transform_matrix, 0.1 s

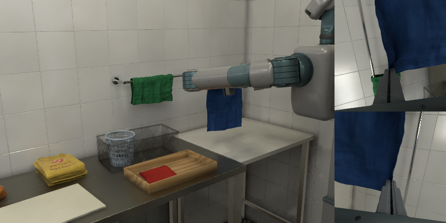R 758 -208 381, 97 6 -25, 25 2 97, 2. L 737 56 384, 97 7 -25, -25 -1 -97, 3. Base. Camera -764 1295 710, 83 -51 -24, -53 -85 -2
right matrix: -0.064 0.247 0.967 0.758 0.998 0.017 0.061 -0.208 -0.001 0.969 -0.247 0.381; gripper: 0.002
left matrix: 0.067 -0.246 0.967 0.737 -0.998 -0.013 0.066 0.056 -0.004 -0.969 -0.247 0.384; gripper: 0.003
base: 0.000 0.000 0.000

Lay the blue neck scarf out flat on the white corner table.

right matrix: -0.064 0.341 0.938 0.794 0.998 0.028 0.058 -0.211 -0.007 0.939 -0.343 0.365; gripper: 0.000
left matrix: 0.067 -0.341 0.938 0.770 -0.998 -0.025 0.063 0.054 0.002 -0.940 -0.342 0.368; gripper: 0.006
